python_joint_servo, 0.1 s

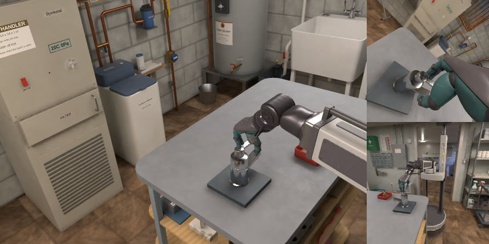R joints 0 95 8 -9 -55 -4, 654 -22 1054, 5 -19 -98, 100 3 4, 47, tips 15 16 122, 24 76 123, 7 80 123, -9 31 78, -18 32 70. Torso joints 708. Camera 75 590 1678, 71 -47 -53, -59 -80 -9
arm.servo_j([0.008, 1.653, 0.008, -0.150, -0.959, -0.061])
arm.gripper.move(0.047)
arm.move_thumb(0.015, 0.016, 0.122)
arm.move_index(0.024, 0.076, 0.123)
arm.move_middle(0.007, 0.080, 0.123)
arm.move_ring(-0.009, 0.031, 0.078)
arm.move_little(-0.018, 0.032, 0.070)
torso.move(0.708)

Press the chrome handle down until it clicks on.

arm.servo_j([0.006, 1.654, 0.012, -0.153, -0.977, -0.065])
arm.gripper.move(0.072)
arm.move_thumb(0.015, 0.004, 0.122)
arm.move_index(0.026, 0.097, 0.121)
arm.move_middle(0.006, 0.091, 0.123)
arm.move_ring(-0.008, 0.032, 0.078)
arm.move_little(-0.018, 0.033, 0.071)
